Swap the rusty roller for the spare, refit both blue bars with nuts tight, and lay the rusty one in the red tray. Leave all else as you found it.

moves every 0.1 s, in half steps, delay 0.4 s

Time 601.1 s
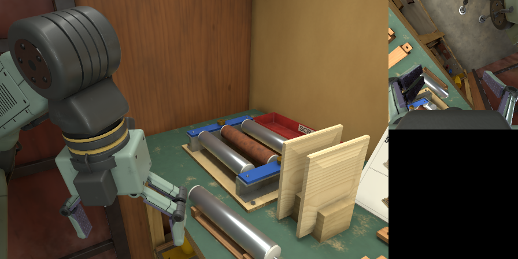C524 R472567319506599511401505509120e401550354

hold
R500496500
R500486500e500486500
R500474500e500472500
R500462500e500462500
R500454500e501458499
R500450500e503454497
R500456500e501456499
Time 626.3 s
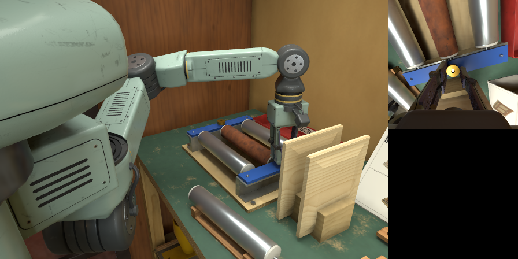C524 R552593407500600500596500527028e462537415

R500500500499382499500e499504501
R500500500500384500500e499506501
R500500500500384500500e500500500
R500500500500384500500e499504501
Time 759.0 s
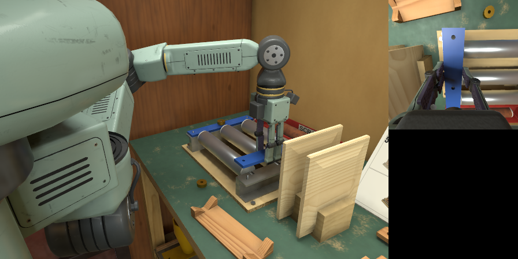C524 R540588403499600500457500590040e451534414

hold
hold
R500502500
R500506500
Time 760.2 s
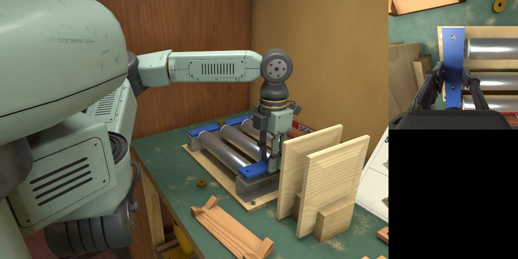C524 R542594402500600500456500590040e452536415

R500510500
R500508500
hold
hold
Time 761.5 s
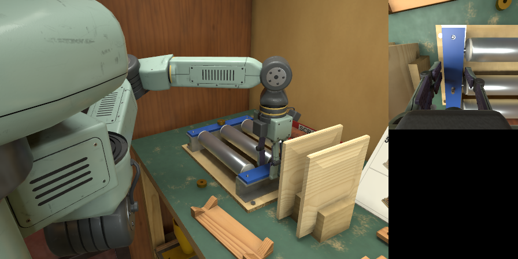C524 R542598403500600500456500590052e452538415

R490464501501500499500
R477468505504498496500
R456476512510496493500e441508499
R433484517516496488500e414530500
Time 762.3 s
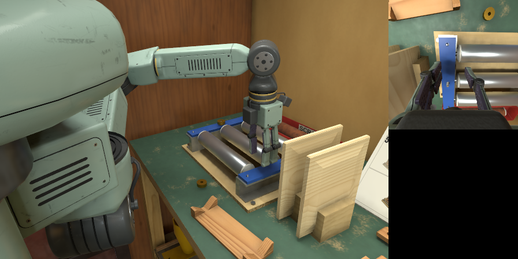C524 R534589404505600506455497589052e445535414

R406536521487492510500e422514464
R419546517483494514500
R445552512484494515500
R467550506486496514500
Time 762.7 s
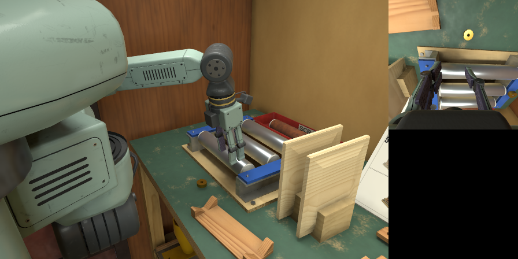C524 R513590409511598514449494586052e420541409

R486536503
R496520501
hold
R500502500
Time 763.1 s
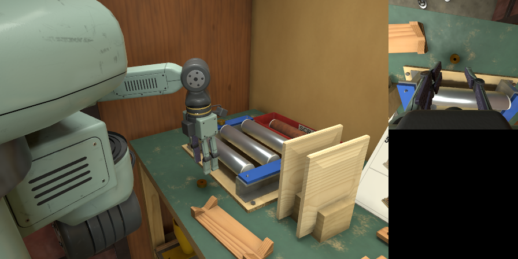C524 R498600412502600502445499584052e407546403

hold
hold
R500514500499500501490
R500528500
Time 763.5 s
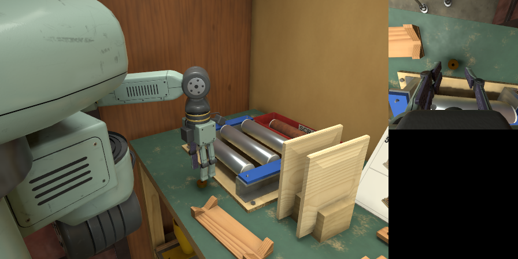C524 R497604412500600500445500583052e407548404

R500532500
R499528499
R499524499
R500520500
hold
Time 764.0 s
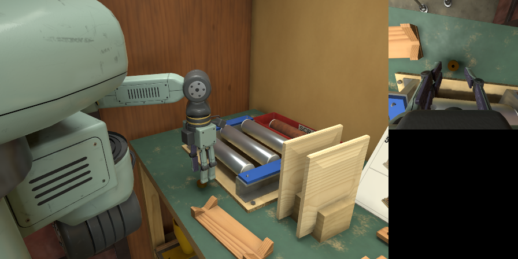C524 R497607412500600500445500583048e407549404

hold
R500500500
hold
hold
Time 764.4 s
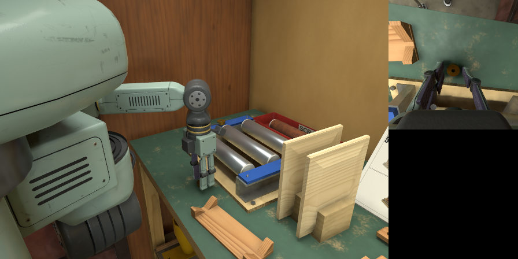C524 R497612412500600500445500583042e407552405

hold
R500500500500498500460
R500500500500498500460
R500500500500500500460
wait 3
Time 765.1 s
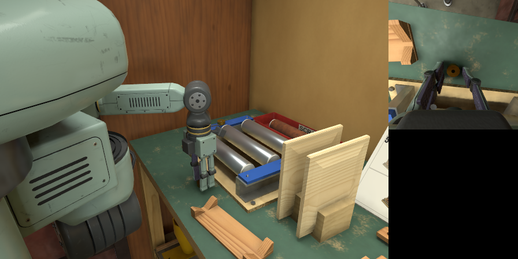C524 R497613412500600500444500583042e407552405

hold
hold
R500490500
R500470500
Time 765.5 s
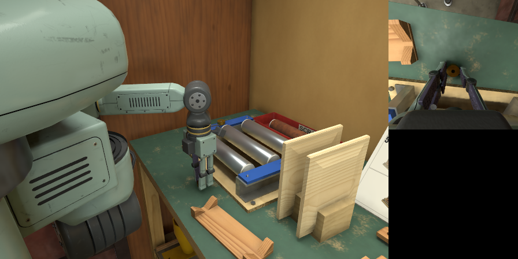C524 R497613412500600500444500583029e407552405

R508446500500484500500
R524424499500460500500
R545418495500436500500
R565426493500418500500
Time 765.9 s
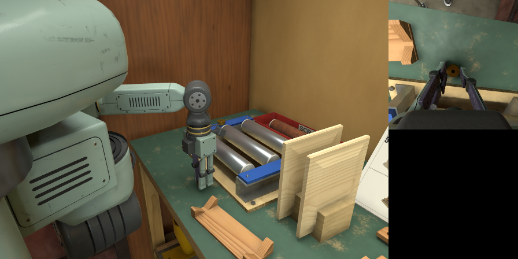C524 R497612412500600500444500583028e407551405

R584436492500406500500e583456523
R594448491500402500500e593480530
R599460491500400500500e600486529
R602468491501400499500e603494526
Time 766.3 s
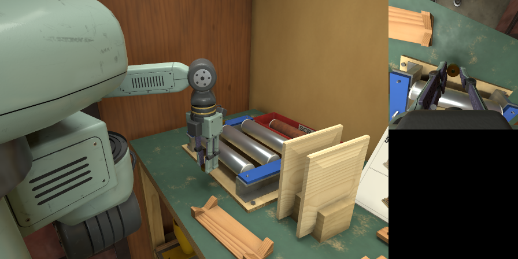C524 R500599412500600500428500570028e412541405

R603478489501402499500e603488515
R606490489501400499500e606498512
R599504491501414499500e597502506
R581522492501440499500e575500500
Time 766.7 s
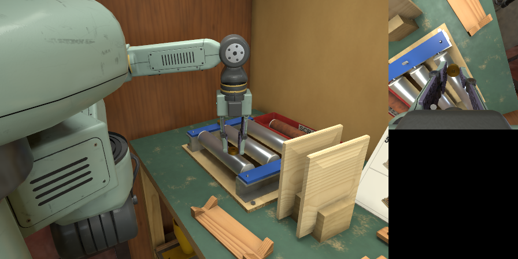C524 R522585410499600499400499496028e432533410

R555530494501464499500
R524532499501484499500
R506526503
hold
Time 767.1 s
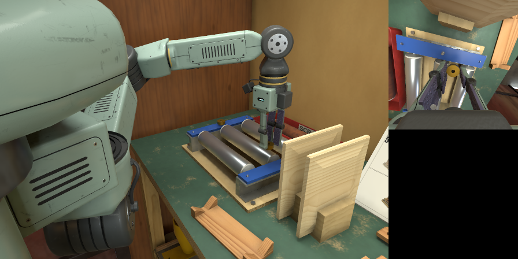C524 R542582408499600500422499437028e455532413

hold
R499500499
hold
R500502500
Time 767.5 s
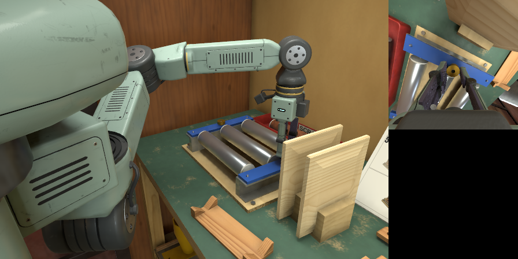C524 R552589407500600500439500421028e462534414

R500504500
R500506500499500499500
R500508500
R500508500
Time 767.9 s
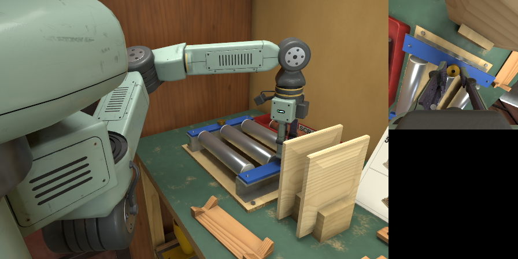C524 R552589407500600500439500421028e462534414

R500510500
R500510500
R500510500
R500506500
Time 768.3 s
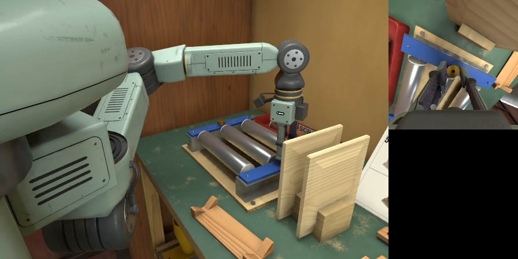C524 R552591407500600500439500421028e461535414

hold
hold
R500502500500550500500
R500502500500600500500
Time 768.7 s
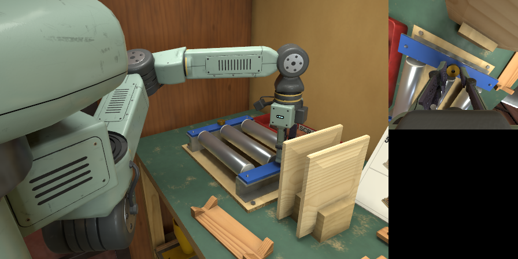C524 R552593407500600500439500421028e461535414

R500502500500616500500
R500502500500616500500
R500502500500616500500e505532509
R500502500500618500500
R500502500500618500500
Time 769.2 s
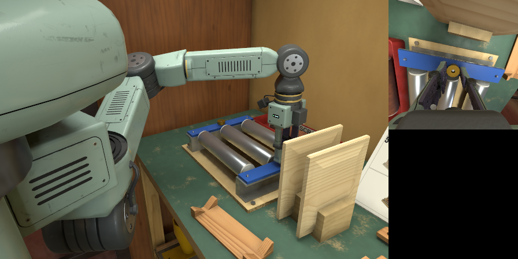C524 R552593407500600500414500449028e462538415

R500502500500618500500
R500502500500616500500
R500502500500616500500e500498500
R500502500500620500500
